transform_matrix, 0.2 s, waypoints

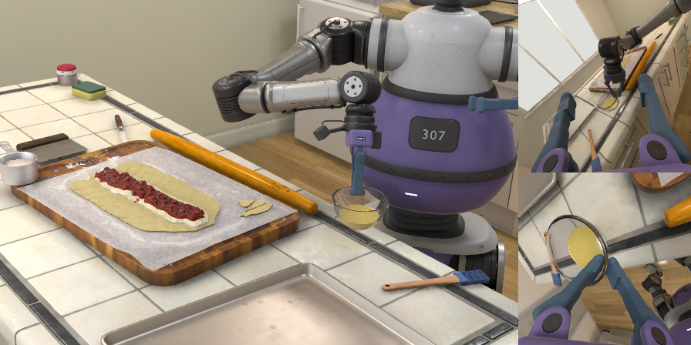R 490 -143 98, 36 7 -93, -91 -19 -37, 3. L 425 79 283, 13 -99 -7, -95 -10 -29, 100. Camera 2016 -8 797, -89 -20 -40, -23 97 2
right matrix: 0.206 -0.908 0.364 0.490 -0.979 -0.192 0.074 -0.143 0.003 -0.371 -0.928 0.098; gripper: 0.003
left matrix: -0.281 -0.952 0.126 0.425 -0.103 -0.100 -0.990 0.079 0.954 -0.291 -0.070 0.283; gripper: 0.100

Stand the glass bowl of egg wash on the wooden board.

right matrix: 0.206 -0.907 0.368 0.493 -0.979 -0.192 0.075 -0.147 0.003 -0.376 -0.927 0.099; gripper: 0.000
